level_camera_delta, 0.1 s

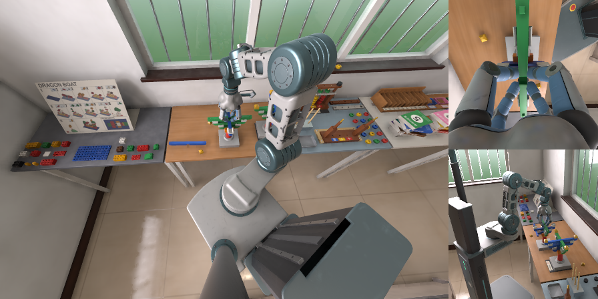R 27 583 509, 0 100 -2, -66 -2 -75, 22, tips 0 -21 156, 20 0 156, 0 20 156, -20 0 156. Base. Head -36 61. Camera 1530, 0 88 48, 100 0 0

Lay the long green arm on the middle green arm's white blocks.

R500498500500500500487t500499500i501500500m500501500r499500500 B500500500
